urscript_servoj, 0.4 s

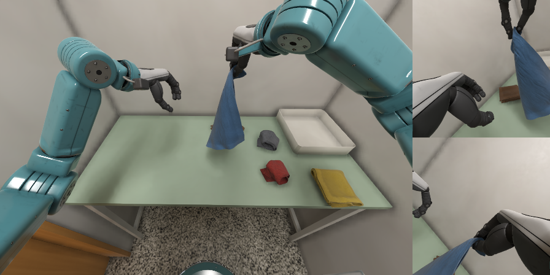R joints 95 35 -60 119 42 -95 63, 545 -121 1206, 42 4 -91, 90 8 42, 0, tips 15 38 125, 22 50 125, 5 48 125. L joints 63 19 -30 108 46 -88 31, 552 60 1113, 11 -33 -94, -89 38 -24, 36, tips 15 -21 124, 21 -73 125, 4 -72 125. Torso joints 308. Base. Head -5 46. Camera 148 -7 1365, 69 -6 -72, -9 -100 0
servoj([1.6570, 0.6195, -1.0445, 2.0741, 0.7388, -1.6539, 1.0987]) # right
rq_move(255) # right
set_thumb([0.015, 0.038, 0.125]) # right
set_index([0.022, 0.050, 0.125]) # right
set_middle([0.005, 0.048, 0.125]) # right
servoj([1.0959, 0.3296, -0.5219, 1.8856, 0.7958, -1.5400, 0.5394]) # left
rq_move(158) # left
set_thumb([0.015, -0.021, 0.124]) # left
set_index([0.021, -0.073, 0.125]) # left
set_middle([0.004, -0.072, 0.125]) # left
set_torso([0.308])
set_base([0.000, 0.000, 0.0000])
set_head([-0.0875, 0.8029])

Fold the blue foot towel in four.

set_thumb([0.019, 0.072, 0.108]) # right
set_index([0.018, 0.028, 0.114]) # right
set_middle([0.005, 0.036, 0.119]) # right
rq_move(159) # left
